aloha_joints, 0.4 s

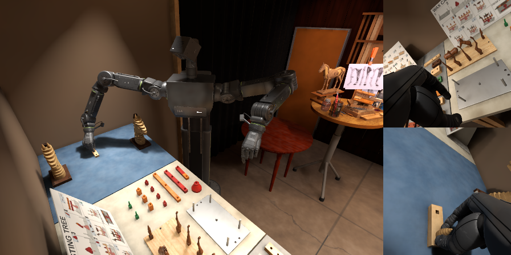R joints -1 107 -70 82 30 37 53, 264 -614 29, 0 0 -100, 95 32 0, 2, tips 13 29 105, 13 50 106, 6 37 55, -8 34 49, -18 34 44. L joints -30 114 29 114 97 -43 16, 501 299 264, 0 0 -100, -92 38 0, 15, tips 13 -20 104, 12 -59 105, 5 -36 62, -8 -34 55, -18 -33 50. Torso joints 772. Base. Camera 1168 195 789, -85 -15 -51, -17 99 -2
[-0.522, 1.982, 0.503, 1.987, 1.701, -0.746, 0.286, 0.19, 0.013, -0.020, 0.104, 0.012, -0.059, 0.105, 0.005, -0.036, 0.062, -0.008, -0.034, 0.055, -0.018, -0.033, 0.050, -0.009, 1.861, -1.225, 1.430, 0.528, 0.652, 0.918, 0.03, 0.013, 0.029, 0.105, 0.013, 0.050, 0.106, 0.006, 0.037, 0.055, -0.008, 0.034, 0.049, -0.018, 0.034, 0.044, 0.772, 0.000, 0.000, 0.000]

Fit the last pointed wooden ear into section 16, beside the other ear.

[-0.522, 1.982, 0.503, 1.987, 1.701, -0.746, 0.285, 0.19, 0.013, -0.019, 0.104, 0.012, -0.059, 0.105, 0.005, -0.036, 0.062, -0.008, -0.034, 0.054, -0.018, -0.033, 0.049, -0.006, 1.891, -1.231, 1.449, 0.534, 0.662, 0.923, 0.00, 0.014, 0.037, 0.102, 0.015, 0.042, 0.104, 0.005, 0.038, 0.054, -0.009, 0.035, 0.048, -0.018, 0.035, 0.044, 0.772, 0.000, 0.000, 0.000]
